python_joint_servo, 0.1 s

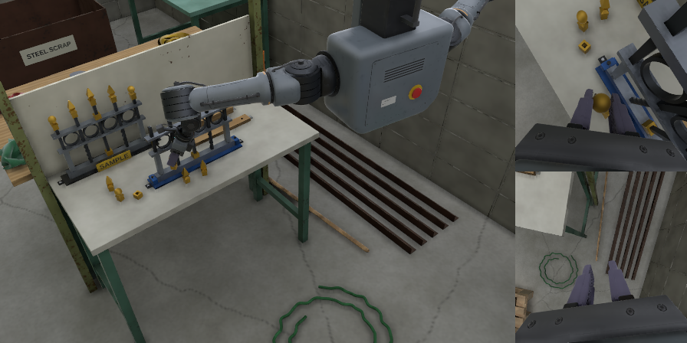R joints 123 70 -115 117 -76 9 -75, 460 -347 375, 22 14 -97, 54 -84 0, 27. L joints 87 76 -119 99 -53 -33 -11, 433 566 139, 24 40 -88, 86 -52 0, 29. Torso joints 469. Base. Camera -948 843 1260, 68 -31 -66, -45 -89 -5
right.servo_j([2.151, 1.222, -2.009, 2.041, -1.328, 0.159, -1.314])
right.gripper.move(0.027)
left.servo_j([1.511, 1.323, -2.068, 1.732, -0.931, -0.581, -0.188])
left.gripper.move(0.029)
torso.move(0.469)
base.move(0.000, 0.000, 0.000)

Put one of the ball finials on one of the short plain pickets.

right.servo_j([2.151, 1.221, -2.009, 2.041, -1.328, 0.158, -1.313])
left.servo_j([1.580, 1.397, -2.020, 1.903, -1.030, -0.614, -0.250])
left.gripper.move(0.000)
